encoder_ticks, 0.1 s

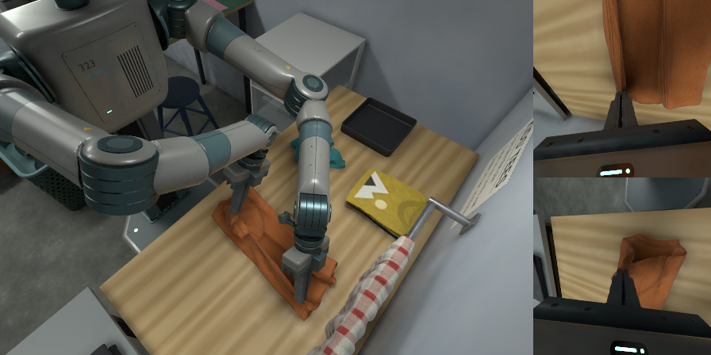R joints 98 -5 -116 97 -81 87 -78, 486 22 873, 0 -41 -91, 8 91 -41, 3. L joints 72 16 -84 71 72 -57 54, 770 -28 827, 29 -38 -88, 8 92 -38, 3. Torso joints 701. Base. Camera 825 -216 1608, -39 42 -82, 74 67 0
3166,1995,728,3151,1126,3035,1159,3,2871,2228,1096,2854,2871,1398,2662,3,701,0,0,2048

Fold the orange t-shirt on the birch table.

3131,1901,703,3042,1140,3080,1149,5,2839,2269,1120,2877,2886,1456,2637,5,701,0,0,2048
